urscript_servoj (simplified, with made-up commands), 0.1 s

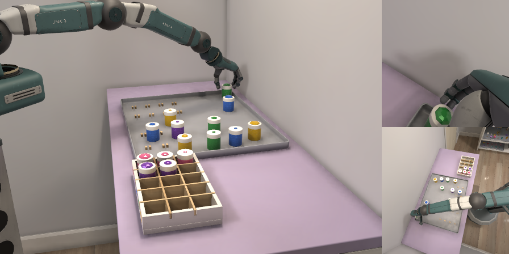R joints 24 79 37 20 27, 820 -302 56, 25 19 -95, 71 -70 5, 46, tips 15 16 124, 21 77 125, 4 77 126. Torso joints 659. Base. Camera -596 -1022 504, 79 49 -37, 52 -85 -2
servoj([0.4134, 1.3863, 0.6467, 0.3548, 0.4670])
rq_move(132)
set_thumb([0.015, 0.016, 0.124])
set_index([0.021, 0.077, 0.125])
set_middle([0.004, 0.077, 0.126])
set_torso([0.659])
set_base([0.000, 0.000, 0.0000])

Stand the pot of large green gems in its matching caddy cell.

servoj([0.4133, 1.3933, 0.6429, 0.3488, 0.4673])
rq_move(154)
set_thumb([0.015, 0.020, 0.124])
set_index([0.021, 0.072, 0.125])
set_middle([0.004, 0.071, 0.126])
set_base([0.000, 0.000, -0.0004])
